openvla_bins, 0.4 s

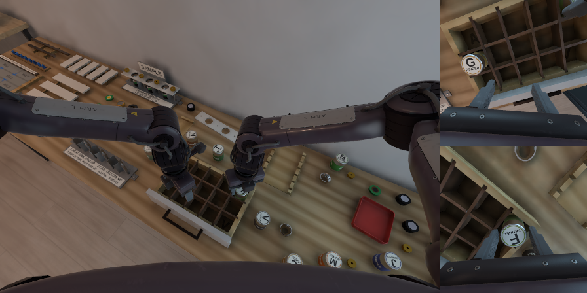R 74 144 710, 0 57 82, 97 -21 15, 55. L -118 133 657, 0 57 82, 61 65 -45, 66. Base. Head 0 55. Camera 747, 0 -57 -82

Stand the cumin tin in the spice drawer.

170 107 100 129 138 142 152 156 144 117 128 126 125 152 128 128 128 128 128
